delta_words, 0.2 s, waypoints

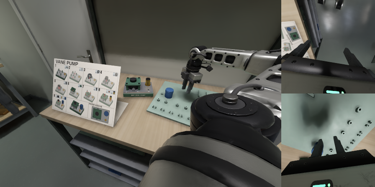R 272 331 497, 0 100 0, 21 0 -98, 36. L -309 149 105, 0 100 0, -61 0 -79, 110. Base. Head -52 36. Camera 436, 0 59 81, 100 0 0

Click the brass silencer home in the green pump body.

R right 61 down 6 near 23 cw 1 L right 0 E500500
